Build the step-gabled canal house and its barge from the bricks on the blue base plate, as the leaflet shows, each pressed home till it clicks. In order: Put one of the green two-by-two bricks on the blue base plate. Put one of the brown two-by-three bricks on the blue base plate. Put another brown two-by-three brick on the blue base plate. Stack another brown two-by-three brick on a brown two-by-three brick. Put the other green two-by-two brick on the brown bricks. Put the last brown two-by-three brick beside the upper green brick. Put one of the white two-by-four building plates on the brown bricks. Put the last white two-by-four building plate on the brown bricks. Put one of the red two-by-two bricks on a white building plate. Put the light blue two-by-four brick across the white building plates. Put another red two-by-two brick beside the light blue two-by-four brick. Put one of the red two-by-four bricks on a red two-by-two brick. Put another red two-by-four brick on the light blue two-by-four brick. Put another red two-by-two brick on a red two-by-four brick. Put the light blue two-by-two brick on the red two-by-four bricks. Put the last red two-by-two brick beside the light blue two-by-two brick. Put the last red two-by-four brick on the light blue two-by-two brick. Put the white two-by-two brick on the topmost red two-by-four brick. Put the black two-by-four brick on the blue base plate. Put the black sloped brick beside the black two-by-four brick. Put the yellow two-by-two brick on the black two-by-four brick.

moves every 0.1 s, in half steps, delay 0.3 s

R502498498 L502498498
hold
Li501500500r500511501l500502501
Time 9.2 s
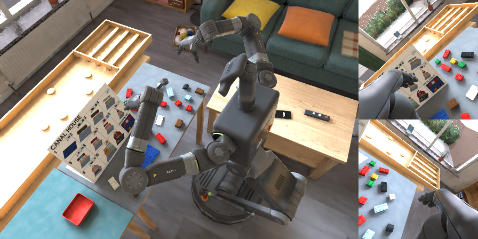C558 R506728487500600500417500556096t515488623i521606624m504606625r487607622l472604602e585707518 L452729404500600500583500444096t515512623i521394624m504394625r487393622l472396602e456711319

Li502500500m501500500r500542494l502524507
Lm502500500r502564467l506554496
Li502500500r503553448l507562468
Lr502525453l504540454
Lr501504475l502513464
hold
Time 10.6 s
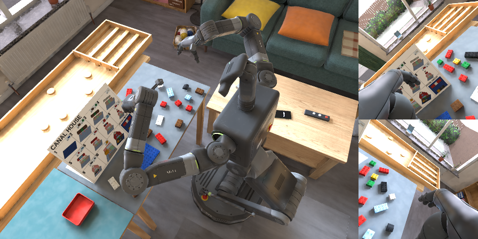C558 R506728487500600500417500556096t515488623i521606624m504606625r487607622l472604602e585707518 L445729404500600500583500444082t515503624i524408626m506404625r490460566l478461560e455713318

L496516499t500495500i500505500m500505500
L502502500t500497500i500503500m500505500
Lt500497500m500503500
Lt500501500m500501500
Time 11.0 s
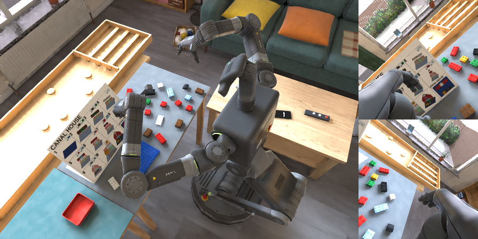C558 R506728487500600500417500556096t515488623i521606624m504606625r487607622l472604602e585707518 L435738404501600500583499444053t515488624i524421625m506418625r490460566l478461560e456718316

Lt500491499i500505499m500505499r500500498l501500499
Lt500498500i500501500m501501500r500500499l501500500
L504494499t500492499i500503500m500504499l500500499
Lt500502500i500498500m500499500r500500501l500500501
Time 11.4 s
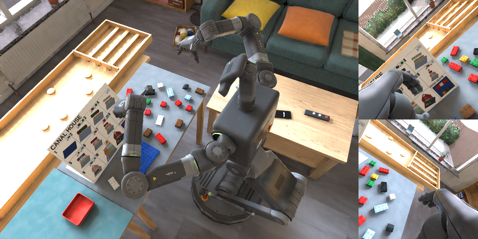C558 R506728487500600500417500556096t515488623i521606624m504606625r487607622l472604602e585707518 L435739404500600500583500444046t515484624i524424625m506423625r490460566l478461560e456718315

Li500498500
R502498500
hold
R502496500 L502496500l500500499
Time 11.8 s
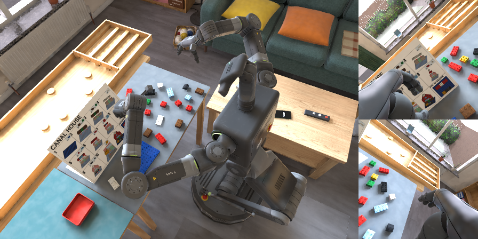C558 R506728487500600500417500556096t515488623i521606624m504606625r487607622l472604602e585707518 L435738404500600500583500444037t515479624i524427625m506426625r490460566l479461559e456718315

R504486499e496498499 L502486498e500498502
R505472497e496490497 L504470499502500502500e501494506
R505456497502500502500e497476493 L504456499e503486508
R505444497e497466492 L504446499e504480513
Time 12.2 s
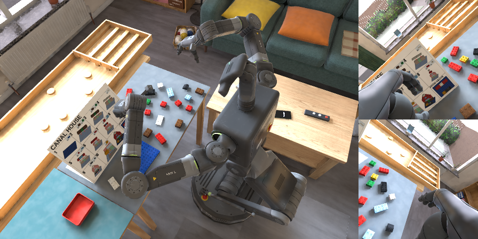C558 R506728487500600500417500556096t515488623i521606624m504606625r487607622l472604602e585707518 L435738404500600500583500444043t515482624i524424625m506424625r490460566l478461560e456718316

R504442499e497462492 L503442496e504474515
R502446500e499458490 L502444500e504468513
R500458500e501462492 L500458500e505470509
R500464500e501468494 L502464500e505474507
